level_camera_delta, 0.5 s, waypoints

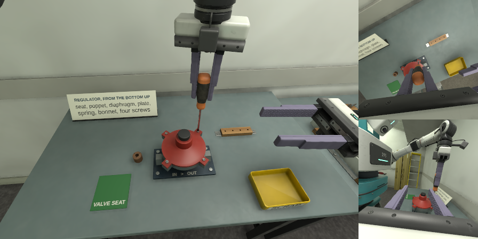R 201 248 224, -100 0 0, 0 0 100, 71. L 58 240 326, 0 100 1, 98 0 -22, 29. Base. Head 0 46. Camera 488, 0 72 70, 100 0 0

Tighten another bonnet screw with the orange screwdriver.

R500500500500500500500 L501503503500636501471 B500500500 E499500
